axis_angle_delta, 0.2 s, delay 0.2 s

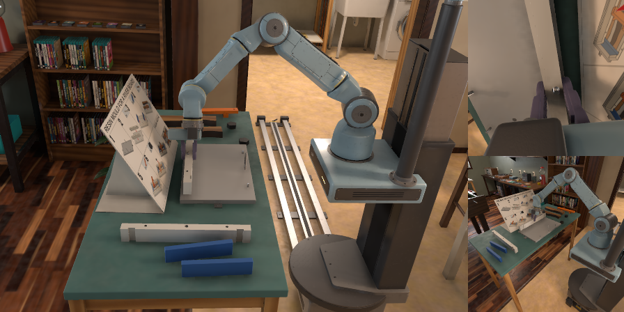R 629 128 863, 0 36 -93, 100 1 0, 23. Base. Camera 598 1338 1555, -7 -87 -49, -100 6 5

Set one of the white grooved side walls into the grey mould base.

position: -0.1 0.0 -0.8; rotation: 0.13 -0.99 0.09 0.1; gripper: 1.1
base: 0.0 0.0 0.0
